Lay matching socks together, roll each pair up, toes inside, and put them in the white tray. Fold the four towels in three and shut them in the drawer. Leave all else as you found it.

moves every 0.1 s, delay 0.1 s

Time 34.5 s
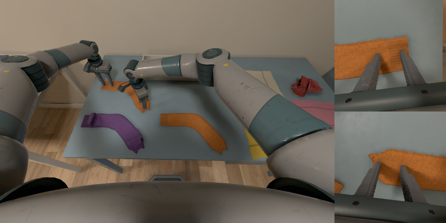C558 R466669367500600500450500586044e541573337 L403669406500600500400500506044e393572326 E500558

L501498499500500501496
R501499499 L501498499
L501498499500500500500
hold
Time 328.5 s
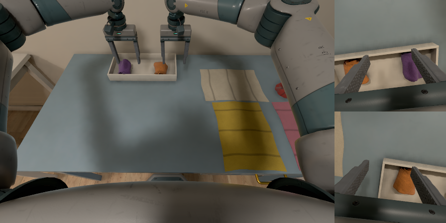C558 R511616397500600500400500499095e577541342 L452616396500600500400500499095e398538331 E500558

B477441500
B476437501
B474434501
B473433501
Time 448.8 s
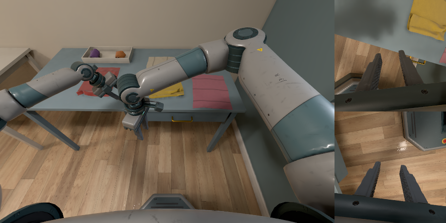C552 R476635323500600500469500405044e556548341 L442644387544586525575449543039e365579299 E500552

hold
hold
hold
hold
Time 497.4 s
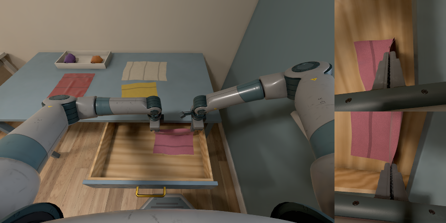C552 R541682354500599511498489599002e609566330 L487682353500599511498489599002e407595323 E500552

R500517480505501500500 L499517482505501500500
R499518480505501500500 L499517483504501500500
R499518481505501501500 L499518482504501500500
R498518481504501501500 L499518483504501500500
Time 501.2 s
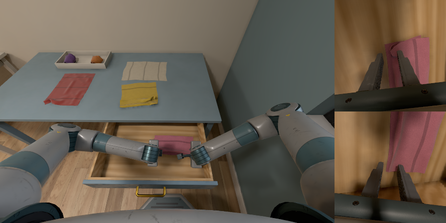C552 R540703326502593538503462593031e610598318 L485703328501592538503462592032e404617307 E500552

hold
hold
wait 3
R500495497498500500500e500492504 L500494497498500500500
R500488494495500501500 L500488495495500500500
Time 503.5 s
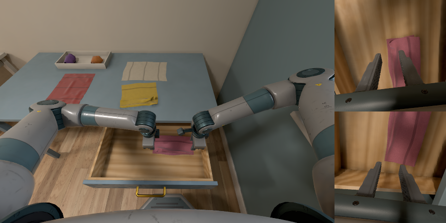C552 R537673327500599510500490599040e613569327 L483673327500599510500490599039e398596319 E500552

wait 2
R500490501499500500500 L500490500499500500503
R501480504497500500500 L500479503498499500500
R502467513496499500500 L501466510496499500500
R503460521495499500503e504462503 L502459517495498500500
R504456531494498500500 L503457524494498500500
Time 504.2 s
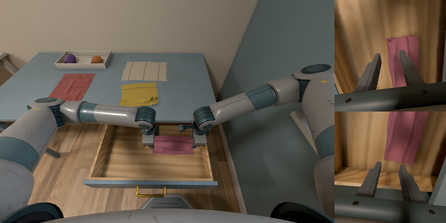C552 R537668328500600508500492600040e614565328 L483668328500600508500492600042e398593320 E500552

R504457537494498500500 L504458529494498500500
R505460541495498500500 L504461533495498500500
R505464544497498500500 L505464537497497500500
R506469547498497499500 L506468541
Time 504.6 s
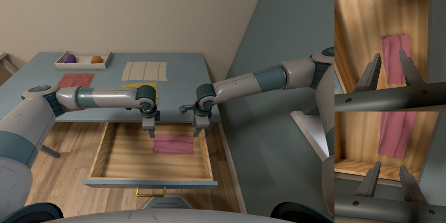C552 R539652342500600501497499600043e616550328 L484652339500600501497499600042e400582326 E500552

R507473550499497499500 L507473544499497500500
R507477552500497500500e490487505 L508477548500497500500
R508479554501498500500 L508480550500497500500
R509482555501498500500 L508481551501497500500
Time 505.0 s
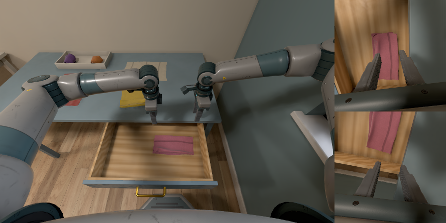C552 R541644356500600499494501600043e615546329 L486644352500600499494501600042e404577329 E500552

R509483555501498500500 L508483551
R509484555501498500500 L509484552501498500500
R508484555501498500500 L509484552501498500500e530485512
R508485555501498500500 L509485552501498500500e533484512
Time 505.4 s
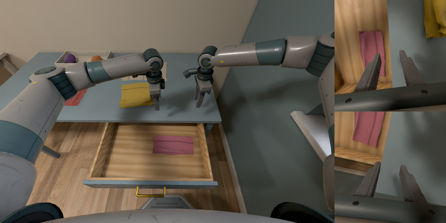C552 R544639375500600499492501600043e611544330 L489639369500600499491501600042e412572333 E500552

R508486555501498500500 L509485553e536485511
R509486555501498500500 L508487553501498500500e541486511
R509486556501498499500 L509487553e544486509
R509487556501498499500 L509487553502498500500
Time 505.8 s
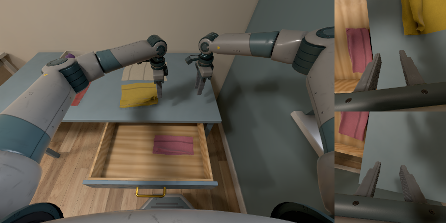C552 R546634394499600499490501599043e603544334 L492634387500600499489501599042e423567337 E500552

R508488554 L509487552502498500500
R507489546 L507489544
R505491535501499500500 L505492534
R503494520 L502494520502499501500
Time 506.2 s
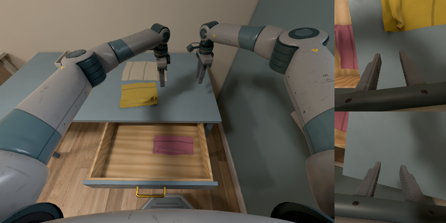C553 R549630412500600499488501599043e589547338 L495630405501600499487501599042e439562339 E500552

hold
R500498501
hold
R500499499501500499500
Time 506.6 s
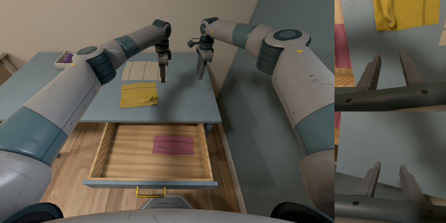C553 R550629418499600499487501599043e582548339 L495629410500600500486500599042e446560339 E500552

hold
hold
hold
R499498497 L499499497
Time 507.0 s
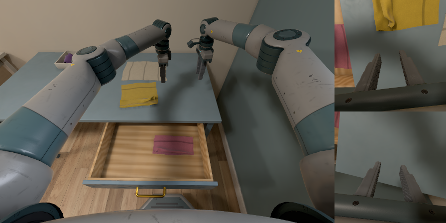C553 R550629418500600500487500599043e582548339 L495629410500600500486500599042e446560339 E500552

R499498496
hold
hold
hold
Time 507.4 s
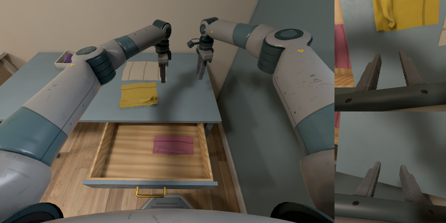C552 R550629418500600500487500599043e583548339 L495629410500600500486500599042e446560340 E500552

B500501500
B500508500
B501522500
B502537500
B503549500
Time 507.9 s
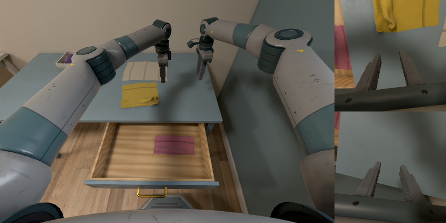C552 R549629418500600500487500599043e581548339 L494629410499600500486500599042e443560340 E500552

B503557501
B503559501
R502499498 B503556501
B502548500
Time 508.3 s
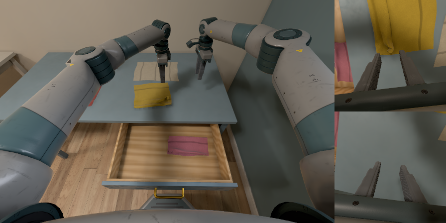C553 R549629418501600500487500599043e583548339 L495629410500600500486500599042e446560339 E500552

B502537500
B501522500
B501511501
B503513500
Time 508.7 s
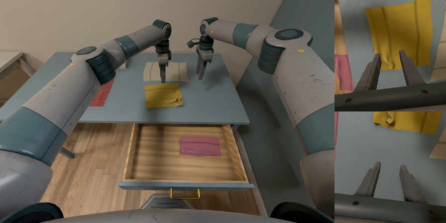C552 R551629418501600500487500599043e585548339 L496629410500600500486500599042e448560340 E500552

B508526500
B513540499
B515549500
B515550501
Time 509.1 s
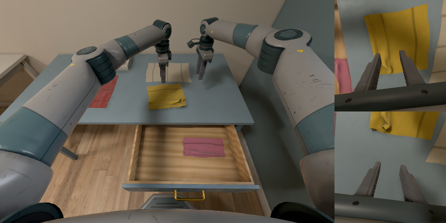C552 R549629418499600500487500599043e579548340 L494629410499600501487499599042e442560340 E500552

B513542500
B509528499
B504512499
hold
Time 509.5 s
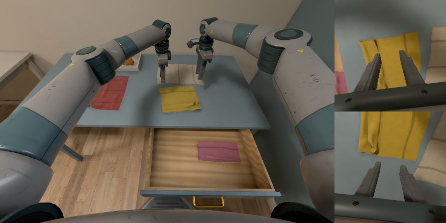C553 R551629417501600500487500599043e587548338 L497629410501600500486500599042e449560339 E500552

hold
hold
hold
hold
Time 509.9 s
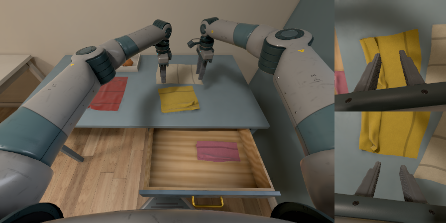C552 R549629418500600500487500599043e582548340 L495629410499600500486499599042e444560340 E500552

hold
hold
hold
hold
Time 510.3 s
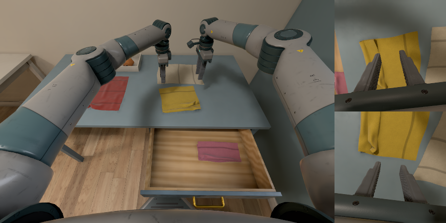C553 R550629418500600500487500599043e583548339 L495629410500600500486500599042e446560339 E500552

hold
hold
hold
L499499498
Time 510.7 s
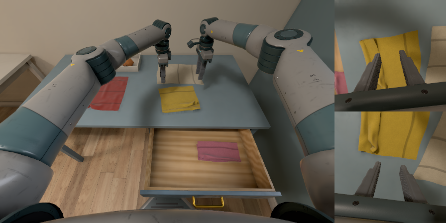C552 R550629418500600500487500599043e583548339 L495629410500600500486500599042e446560340 E500552

R500503498e493508501 L499503498e507505500
R500511498e493516501 L499511498e506513500
R500521498e493526501 L499521498e507523500
R499529498e493533501 L499529498e507530500
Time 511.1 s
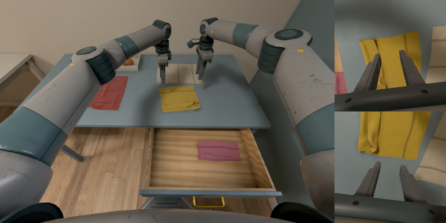C552 R550629418500600500487500599043e583547340 L495629410500600500486500599042e446559340 E500552

R499533498e492536501 L499533499e507533499
R499533498e492536501 L499533498e507533499
R500528498e493532501 L500528498e507529499
R500524498e493530501 L500525498e506527500
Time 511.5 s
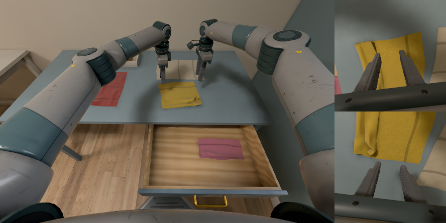C553 R550631418500600500487500599043e583548339 L495631410500600500486500599042e446560339 E500552

R500521498e494529501 L499522498e506525500
R500516498e494525501 L499517498e506522500
hold
hold
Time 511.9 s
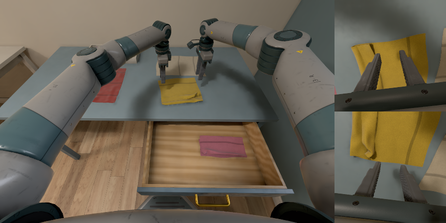C553 R550630418500600500487500599043e583548339 L495630410500600500486500599042e446560340 E500552

hold
hold
R499500498
hold
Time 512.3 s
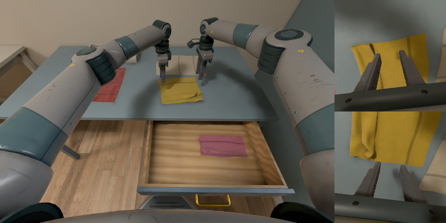C552 R550629418500600500487500599043e583548340 L495629410500600500486500599042e446561340 E500552

hold
R499504498 L500504498
R499511498 L500511497
R499523497 L500522497
